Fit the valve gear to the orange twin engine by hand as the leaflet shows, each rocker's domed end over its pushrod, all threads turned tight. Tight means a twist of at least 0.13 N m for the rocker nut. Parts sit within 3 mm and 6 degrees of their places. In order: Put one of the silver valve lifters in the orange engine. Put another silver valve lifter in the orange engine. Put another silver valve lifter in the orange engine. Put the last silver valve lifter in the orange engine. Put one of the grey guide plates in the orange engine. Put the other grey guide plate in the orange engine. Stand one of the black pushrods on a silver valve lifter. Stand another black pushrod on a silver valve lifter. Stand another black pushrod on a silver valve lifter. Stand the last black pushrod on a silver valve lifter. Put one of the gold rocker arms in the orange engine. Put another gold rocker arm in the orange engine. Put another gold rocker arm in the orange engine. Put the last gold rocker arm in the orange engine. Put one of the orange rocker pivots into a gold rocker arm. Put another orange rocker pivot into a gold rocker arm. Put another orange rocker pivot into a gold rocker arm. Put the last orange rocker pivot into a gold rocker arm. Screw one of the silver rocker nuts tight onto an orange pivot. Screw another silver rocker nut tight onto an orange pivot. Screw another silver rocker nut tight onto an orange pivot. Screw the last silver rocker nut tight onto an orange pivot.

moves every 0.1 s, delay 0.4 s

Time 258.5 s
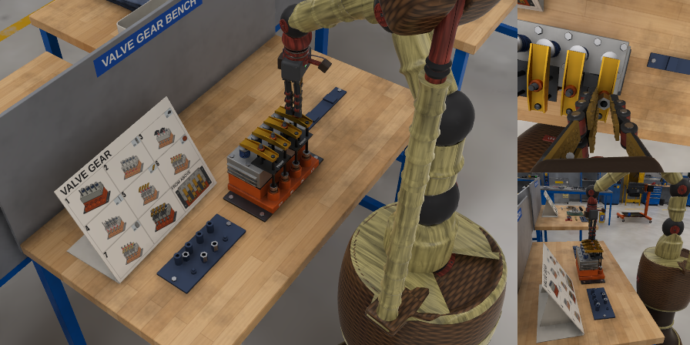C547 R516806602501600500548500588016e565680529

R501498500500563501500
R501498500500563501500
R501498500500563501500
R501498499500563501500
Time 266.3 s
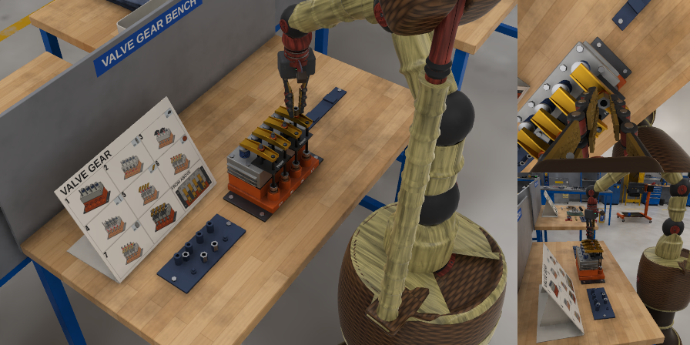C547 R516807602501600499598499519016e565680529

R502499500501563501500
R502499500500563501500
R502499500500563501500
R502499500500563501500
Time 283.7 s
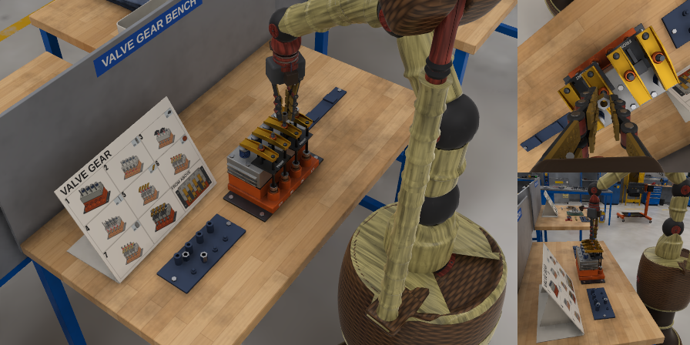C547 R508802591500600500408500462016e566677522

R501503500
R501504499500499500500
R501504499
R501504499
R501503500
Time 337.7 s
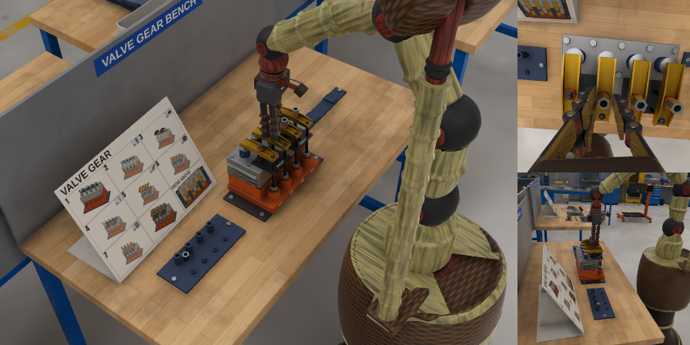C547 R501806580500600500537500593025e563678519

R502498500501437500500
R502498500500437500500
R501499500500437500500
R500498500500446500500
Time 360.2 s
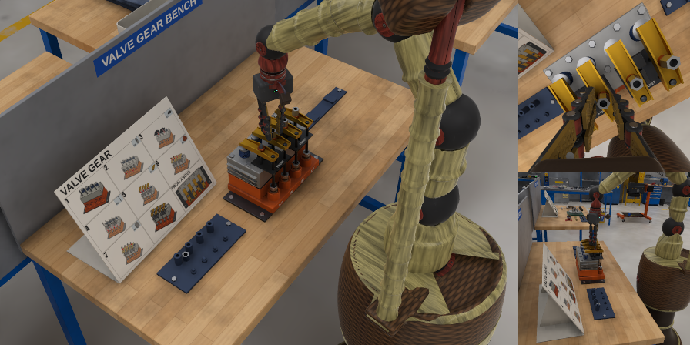C547 R501807580500600500585500552025e563678519

R501499500500437500500
R501499500500437500500
R502498500500437500500
R502498500501437500500
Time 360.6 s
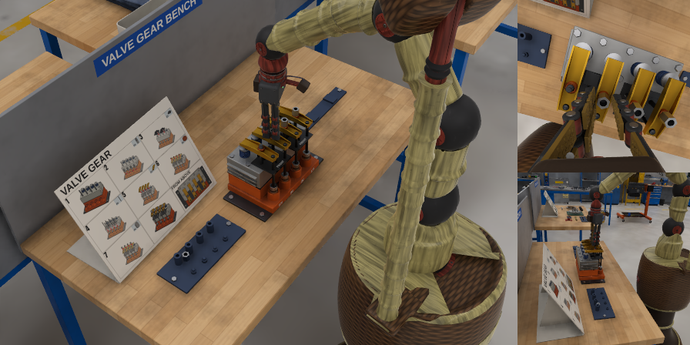C547 R501806580500600500515500599025e563678519

R501499500501438500500
R501499499500437500500
R501498500500446499500
R501498500500468500500
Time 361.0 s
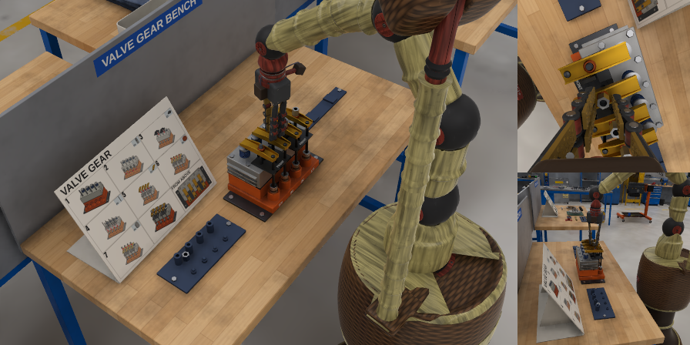C547 R501806580500600500434500575025e563678519

hold
hold
hold
R502499500500500500484
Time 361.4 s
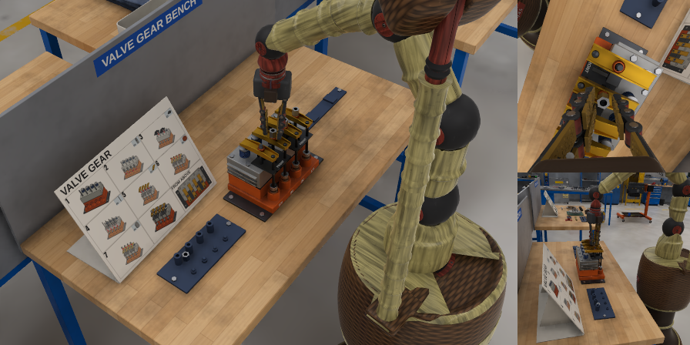C547 R501806580500600500400500506025e563678519

hold
hold
hold
hold
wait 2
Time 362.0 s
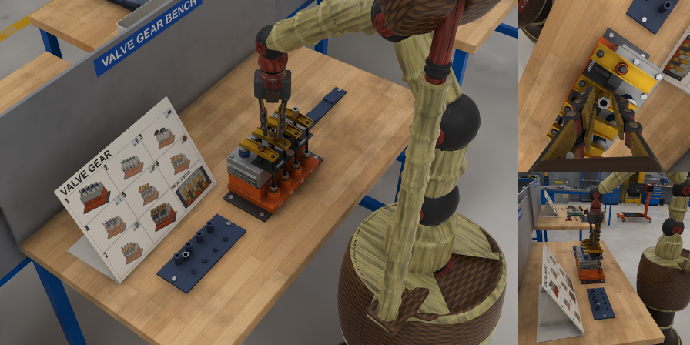C547 R501807580500600500400500502025e563678519

hold
R501498500500502500500
R501498500500520500500
R501498500500543500500
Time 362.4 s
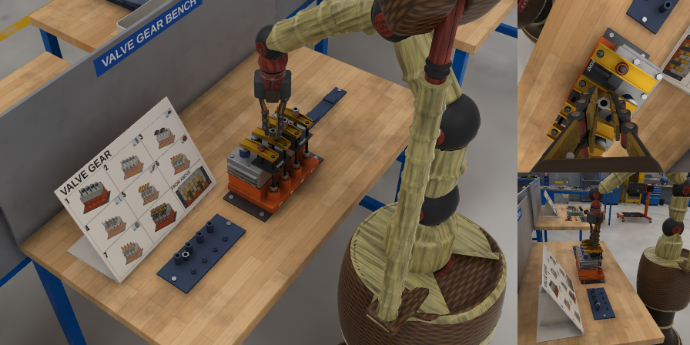C547 R501807580500600500400500502017e563678519

R501498500500558500500
R501498500500562501500
R501498500500563501500
R501498500500564501500
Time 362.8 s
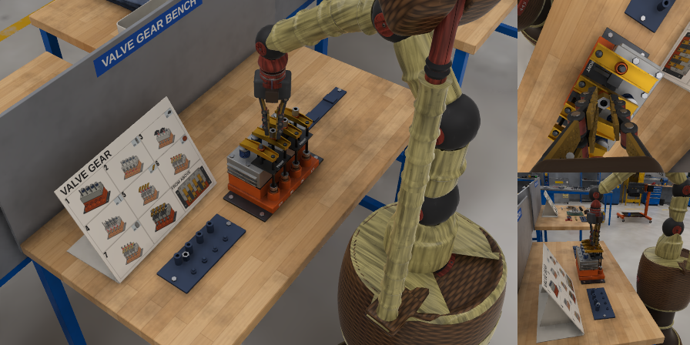C547 R501807580500600500401500511016e563678519

R501498500500563501500
R501498500500563501500
R501498500500563501500
R501498500500563501500
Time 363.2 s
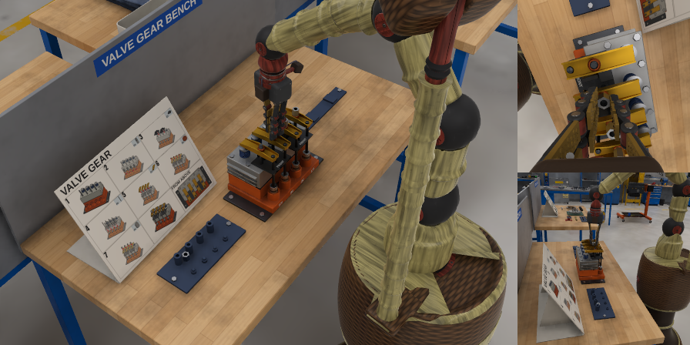C547 R501807580500600500433500574016e563678519

R501498500500563501500
R501498501500563501500
R501498501500563501500
R501498501500563501500
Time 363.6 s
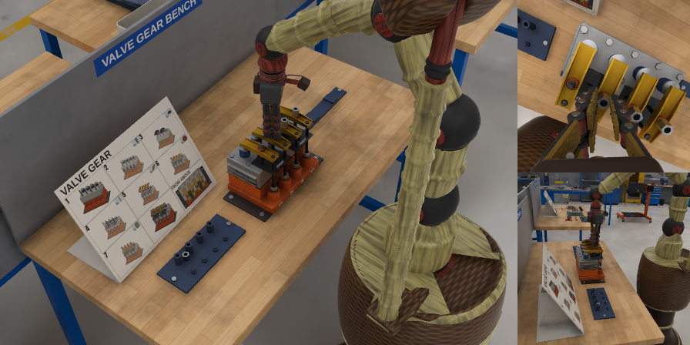C547 R501807580501600500525500597016e563678519

R501498501500564501500
R501498501501564501500
R501498501501563501500
R501498501501562501500
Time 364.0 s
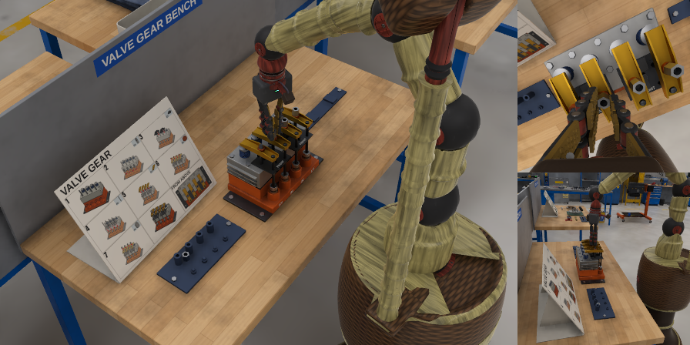C547 R501807580501600500585499553016e563678520

R502498500500486500500
hold
hold
hold
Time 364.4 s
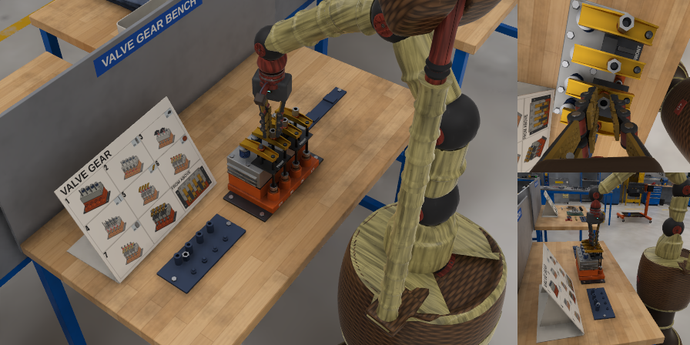C547 R501807580501600500591499459016e563678520

hold
R501499500500509501500
R501499500500520501500
R501499500501527501500
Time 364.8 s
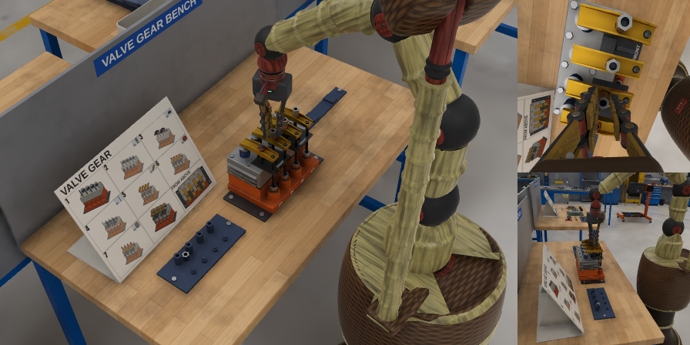C547 R501807580501600500595499468017e563678520

R501499501501526500500
R501499501501517500500
R502499501500508501500
hold
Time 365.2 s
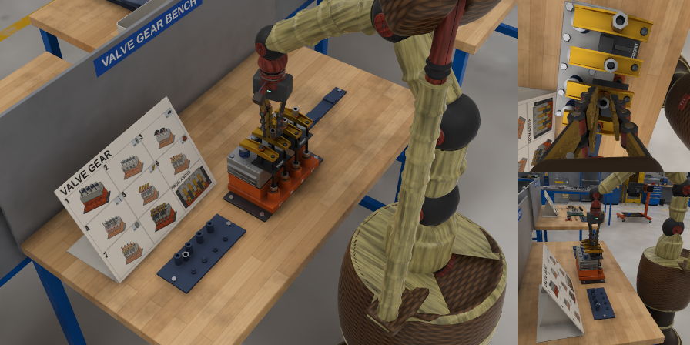C547 R501807580500600499593499462016e563678520

hold
R501499500500500500500
hold
hold
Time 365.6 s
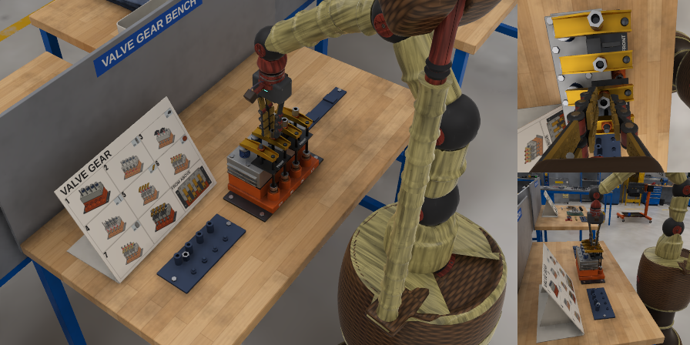C547 R501807580500600500578500438017e563678519

hold
hold
hold
hold
hold
R501499500500500500513
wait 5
R502498499
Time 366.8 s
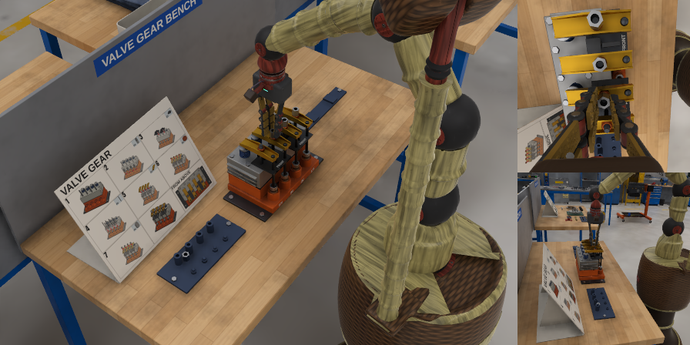C547 R501807580500600500578500438017e563678519

R502496499
R502495500
R502489500500501500500
R501483499
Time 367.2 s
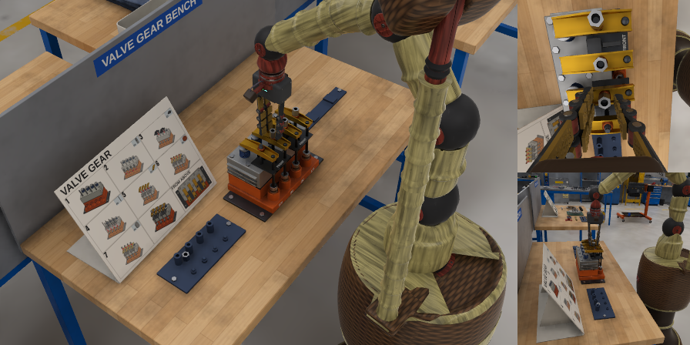C547 R500807580500600500578500438030e563678519

R494482492501497500500
R483489480500492500500
R474500469500480500500
R469510464500466500500
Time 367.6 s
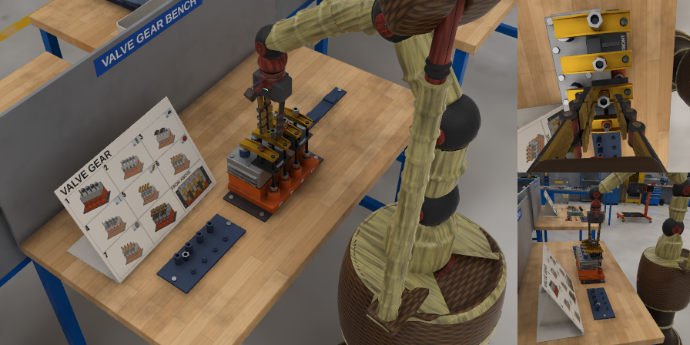C547 R501806580500600500578500438030e564678519

R470516464500455500500
R472517467500449500500
R474517470499447500500
R475517471499447500500
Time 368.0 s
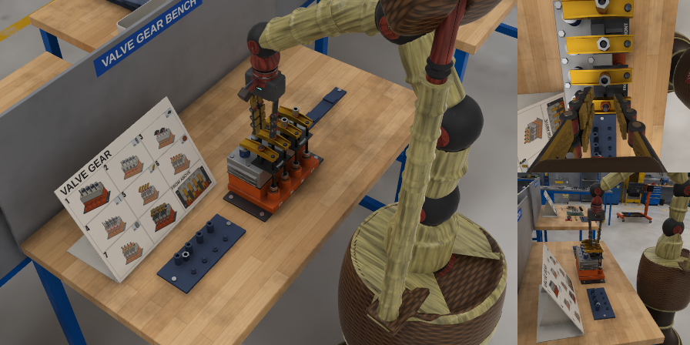C547 R495801573500600500585500447030e563676515

R475517471499447501500
R475517471500447501500
R476518471500447501500
R476519471500448501500
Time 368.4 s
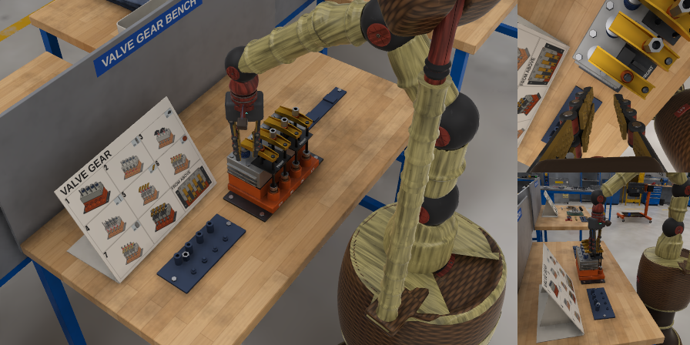C547 R483808559501600501599499511030e557679514

R476519471499448500500
R476518472499448500500
R476518472500448500500
R476519472500448501500
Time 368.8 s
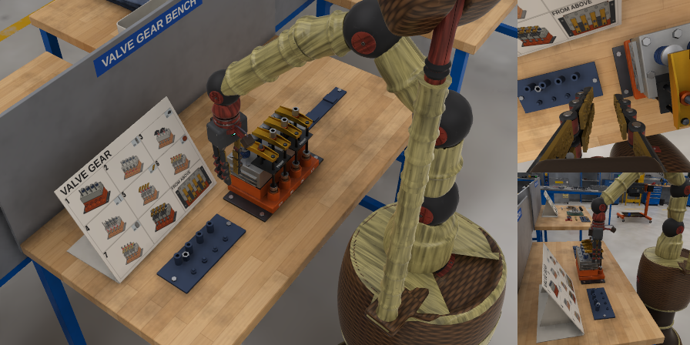C547 R472816547500600501566499575030e549682513

R476521471500447501500
R476523471499446501500
R474526470499450501500
R473529469500459501500
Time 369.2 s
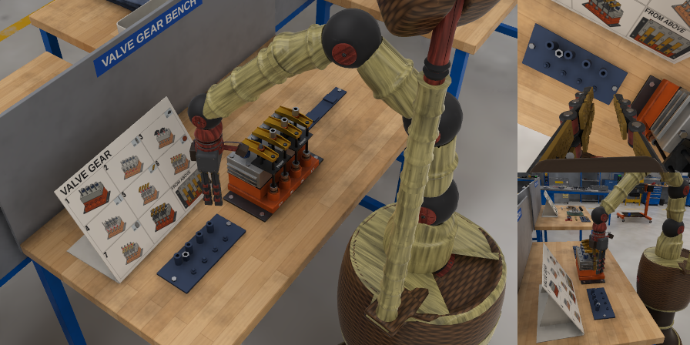C547 R463824536501600500500500600030e539686511

R476530472500472501500
R483528478500486501500
R490520488499495501500
R497511495
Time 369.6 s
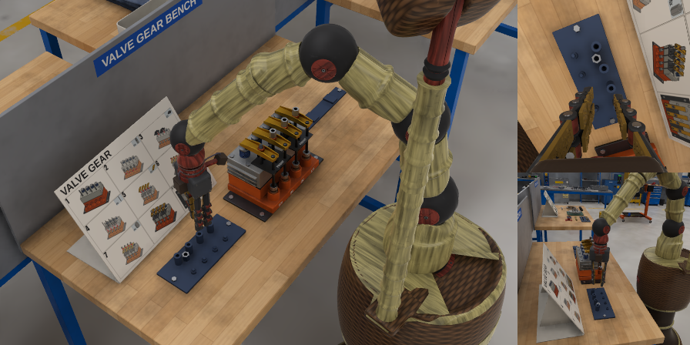C547 R454832525501600500439500580030e528693508

R500503500
hold
hold
hold
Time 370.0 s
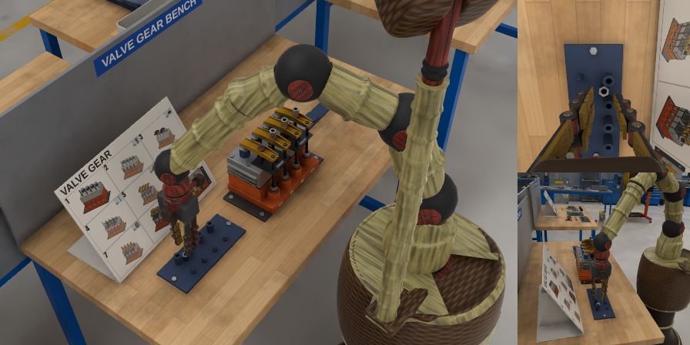C547 R445845515501600500416501555030e518701505

R501498500
hold
R501497500
hold
